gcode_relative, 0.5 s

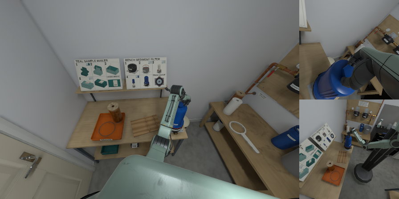R -48 -694 376, 0 0 -100, -63 -77 0, 46, tips 24 25 148, 27 89 149, 5 91 149, -17 90 145. Base. Head -75 46. Camera 53 -76 1020, 19 -67 -72, -96 -27 0

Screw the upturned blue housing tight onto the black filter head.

G91 G1 X0.3 Y-0.3 Z-0.6 A0.3 B0.0 C-30.9 S30.9
M100 (thumb) -1.4 -8.2 3.4
M100 (index) 0.3 4.3 1.6
M100 (middle) -0.6 2.3 0.2
M100 (ring) 0.0 -2.1 0.0
